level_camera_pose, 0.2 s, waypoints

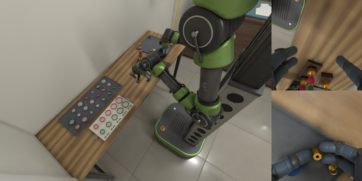R 181 806 927, -1 100 1, 2 1 -100, 12, tips 0 -16 129, 12 13 130, -12 14 131. L -18 692 573, 6 96 27, -97 -1 24, 71, tips 0 45 145, 12 -43 146, -12 -43 147. Base. Camera 1629, -7 82 56, 100 8 0
R545701482499600501502501400012t500500500i500500500m500500500 L496673393506596527403499524071t500500500i500500500m500500500 B500500500

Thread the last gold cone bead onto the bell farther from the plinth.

R545698482499600500503500400009t500502500m500498499 L496673393506596526403499524072 B500499500
